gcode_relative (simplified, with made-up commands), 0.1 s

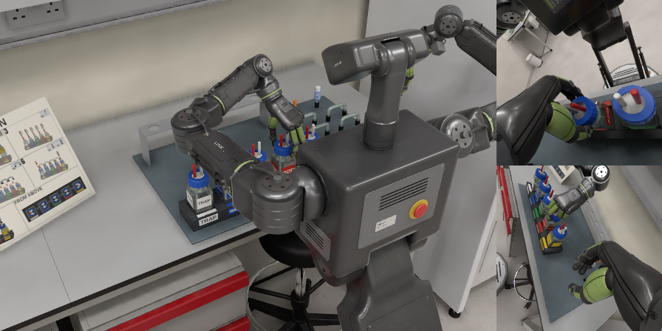R 310 -301 284, 0 1 -100, 69 72 1, 24, tips 15 27 124, 24 66 125, 6 66 126, -10 40 66, -22 39 60. L 401 -28 143, 0 -1 -100, 93 36 -1, 48, tips 16 -15 124, 24 -78 125, 6 -77 125, -10 -43 56, -22 -42 51. Base. Camera -669 663 1038, 70 -38 -60, -49 -87 -2

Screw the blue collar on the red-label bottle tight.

T1 G91 G1 X0.0 Y0.0 Z0.0 A0.0 B0.0 C0.0 S24.0
T2 G91 G1 X-0.3 Y0.4 Z-1.1 A-0.1 B0.2 C-11.9 S32.9
